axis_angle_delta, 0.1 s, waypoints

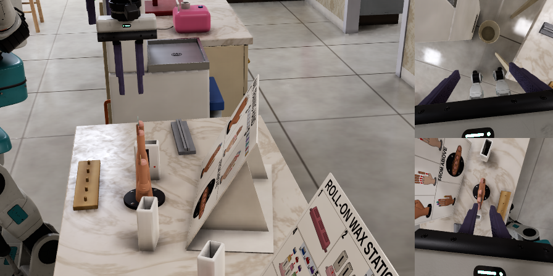R 182 -656 303, 0 -1 -100, -88 48 -1, 30. L 441 -4 276, 0 0 -100, 0 -100 0, 128. Base. Camera -471 -1866 802, 53 74 -42, 81 -59 -1

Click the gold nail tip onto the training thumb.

right position: 2.2 6.5 0.8; rotation: 0.69 -0.08 0.72 0.7
left position: 0.0 0.0 0.0
base: 0.0 0.0 0.0
